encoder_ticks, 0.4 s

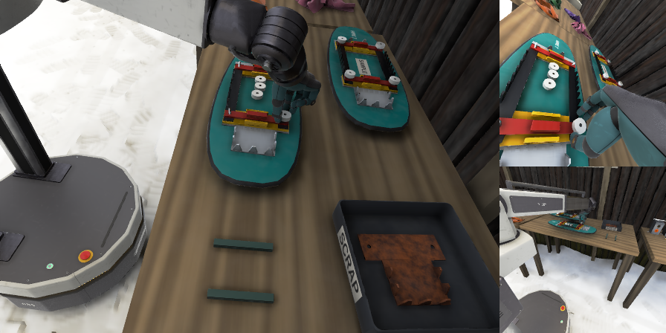R joints 15 85 225 36 -77 -82, 770 -83 924, 1 -1 -100, 49 87 -1, 32, tips 15 24 122, 24 71 123, 6 71 123, -9 32 78, -18 32 70. Torso joints 692. Base. Camera 705 -640 1338, 1 68 -73, 99 10 10
2221,3011,225,2459,1175,1115,32,15,24,122,24,71,123,6,71,123,-9,32,78,-18,32,70,692,0,0,2048

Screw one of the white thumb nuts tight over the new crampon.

2206,3013,310,2422,881,727,33,15,23,122,24,71,123,6,71,123,-9,32,78,-18,32,70,692,0,0,2048
